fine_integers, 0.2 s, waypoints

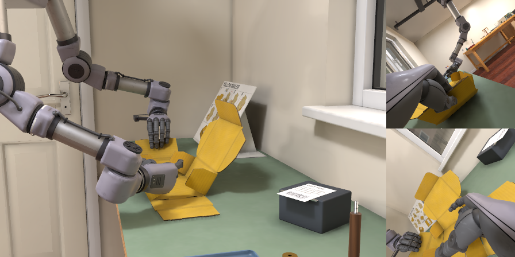R 380 -78 900, -2 100 -2, 99 1 -17, 58, tips 15 -4 125, 25 96 126, 5 44 74, -11 40 66, -27 38 60. L 359 223 890, -1 -55 -83, 2 83 -55, 0, tips 16 -40 124, 21 -53 126, 5 -52 125, -11 -50 122, -29 -50 109. Base. Camera 366 -1242 1180, 8 98 -16, 100 -9 -1
37956,-7769,90036,-12862,-11049,-10673,5837,1482,-360,12485,2498,9595,12603,500,4360,7412,-1129,3993,6599,-2703,3757,5951,35934,22280,88955,-350,-30030,9045,0,1562,-3957,12414,2090,-5304,12643,500,-5180,12537,-1098,-4963,12160,-2869,-5002,10888,0,0,0

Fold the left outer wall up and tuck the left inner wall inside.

38200,-7945,90631,-12808,-11214,-10804,6223,1482,-760,12485,2498,9995,12603,500,4361,7423,-1128,3990,6531,-2702,3754,5883,36246,22269,88955,-1131,-29868,8997,0,1650,-5759,11715,1993,-3834,12139,500,-4928,12377,-1194,-4906,12140,-2942,-4970,10884,-18,4,-6
